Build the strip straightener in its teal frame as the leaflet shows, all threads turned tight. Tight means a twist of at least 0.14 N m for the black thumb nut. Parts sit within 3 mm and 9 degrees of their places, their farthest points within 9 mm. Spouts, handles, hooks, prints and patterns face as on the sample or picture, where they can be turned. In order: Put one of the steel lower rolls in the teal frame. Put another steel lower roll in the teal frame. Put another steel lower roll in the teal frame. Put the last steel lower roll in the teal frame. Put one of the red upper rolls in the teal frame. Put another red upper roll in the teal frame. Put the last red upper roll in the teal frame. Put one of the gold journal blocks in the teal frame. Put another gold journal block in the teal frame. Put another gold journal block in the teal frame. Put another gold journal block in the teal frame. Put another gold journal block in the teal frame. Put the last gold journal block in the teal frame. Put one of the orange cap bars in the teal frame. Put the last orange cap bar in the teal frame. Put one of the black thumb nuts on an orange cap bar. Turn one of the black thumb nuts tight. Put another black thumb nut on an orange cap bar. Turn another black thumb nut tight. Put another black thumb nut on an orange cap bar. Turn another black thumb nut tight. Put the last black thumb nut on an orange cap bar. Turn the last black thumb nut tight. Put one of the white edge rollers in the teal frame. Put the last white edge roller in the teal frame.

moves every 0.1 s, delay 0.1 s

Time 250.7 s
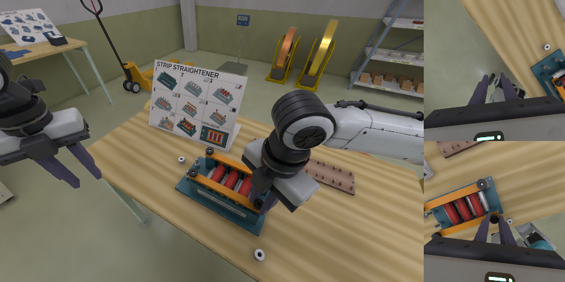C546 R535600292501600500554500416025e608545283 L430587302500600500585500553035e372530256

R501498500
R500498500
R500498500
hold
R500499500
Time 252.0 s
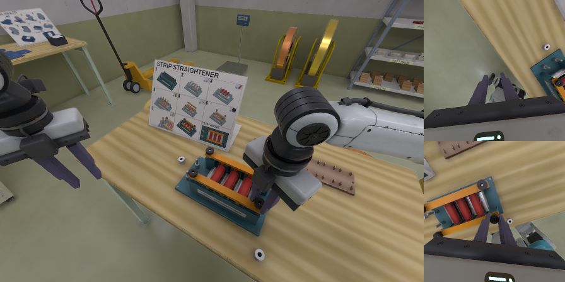C546 R535599292500600500554500416025e608545283 L430587302500600500585500553035e372530256

R500504500
R500504500
R500505500
hold
R499502499
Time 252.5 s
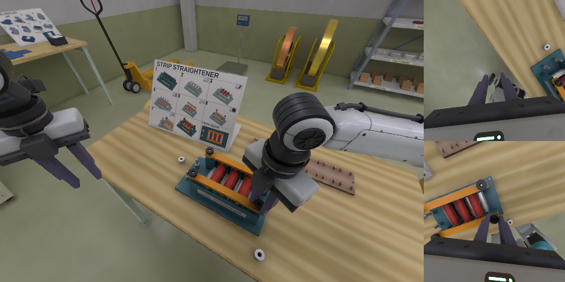C546 R535601292500600500554500416025e608546283 L430587302500600500585500553035e372530256

hold
hold
R499502500500518501500
R499502500500537501500
R499502500500546500500
R499502500500551500500
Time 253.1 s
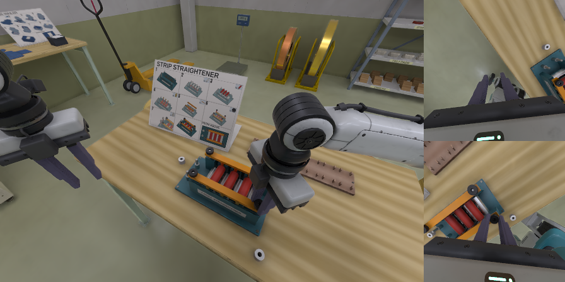C546 R535601292500600500520500402025e608547283 L430587302500600500585500553035e372530256

R499502500500553501500
R499502500500552500500
R499502500501547500500e501500500
R499502500501538500510e504490500
R499502500500522500505e501487501
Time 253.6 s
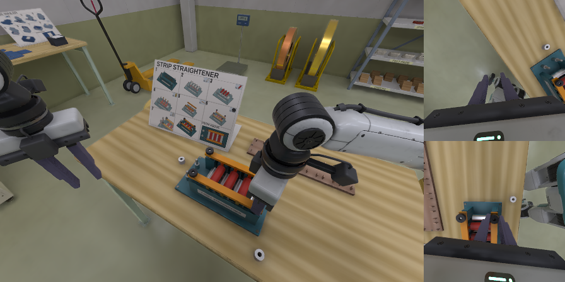C546 R535601292500600500434500425025e608548283 L430587302500600500585500553035e372530256

hold
hold
R500501499501500500500
R504500496
R508500494
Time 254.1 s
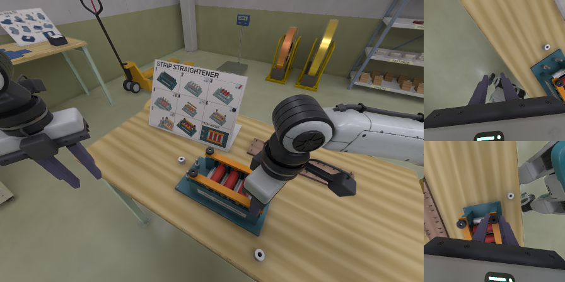C546 R535601292500600500425500433030e609544283 L430587302500600500585500553035e372530256

R506500500
R501500509
R493500514
R489500517
R489500510
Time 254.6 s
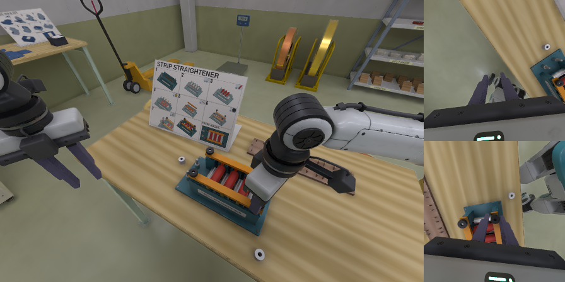C546 R535602294500600500426500433030e609545283 L430587302500600500585500553035e372530256

R493500499501499500500
R501500489
R509500483
R513500484
R512500490499499500500
